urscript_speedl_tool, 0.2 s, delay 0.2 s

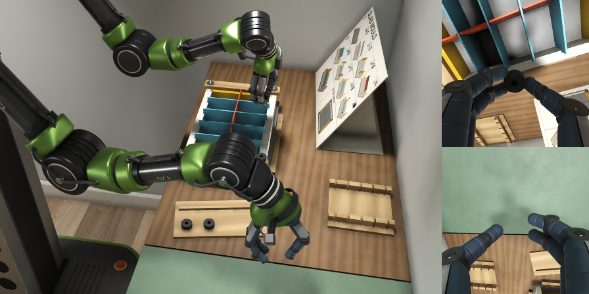R 105 783 616, 9 99 -6, -99 9 11, 32, tips 0 -25 145, 12 24 147, -12 24 147. L 116 805 1171, -3 100 -5, 56 6 83, 18, tips 0 19 145, 12 -18 147, -12 -15 146. Base. Camera 1833, 0 64 76, 100 0 0

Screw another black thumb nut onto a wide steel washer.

speedl(in_tool([-0.002, 0.000, -0.001, 0.00, 0.00, 0.00]), a=5) # right
rq_move(191) # right
set_thumb([0.000, 0.000, 0.000]) # right
set_index([0.000, 0.000, 0.000]) # right
set_middle([0.000, 0.000, 0.000]) # right
speedl(in_tool([0.021, 0.249, 0.026, 0.02, -0.04, -0.75]), a=5) # left
rq_move(249) # left
set_thumb([0.000, 0.000, 0.000]) # left
set_index([0.000, 0.000, 0.000]) # left
set_middle([0.000, 0.000, 0.000]) # left
set_base([0.000, 0.000, 0.00])
